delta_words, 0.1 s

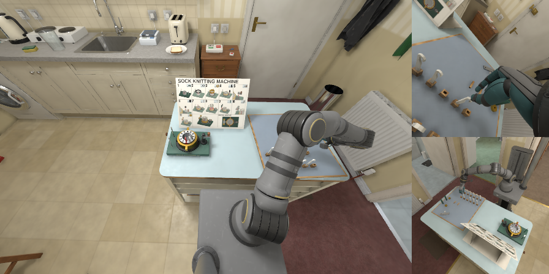R 519 578 382, 0 100 0, -3 0 100, 2, tips 13 29 105, 13 50 106, 5 36 62. Base. Camera 698, 0 81 59, 100 0 0

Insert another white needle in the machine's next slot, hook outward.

R right 7 down 8 near 4 tipaway 0 close 1t500500500i500500500m500500499 B500500500
